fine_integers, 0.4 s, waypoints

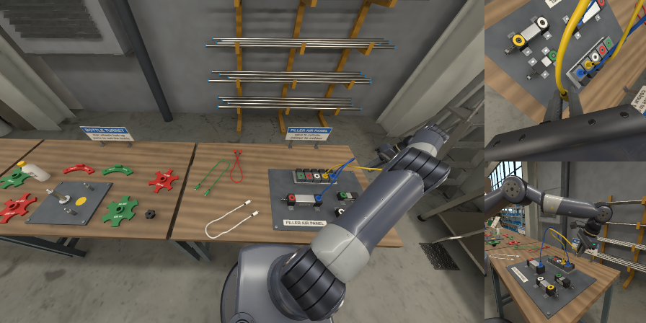R 511 -395 178, 0 44 -90, 36 84 41, 13. Base. Head 4 50. Camera 18 157 767, 64 4 -77, 7 -100 0
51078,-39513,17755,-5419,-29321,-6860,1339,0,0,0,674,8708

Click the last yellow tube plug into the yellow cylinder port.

44716,-40884,16858,-12112,-25450,-8284,46,-2,-6,-1,681,8708
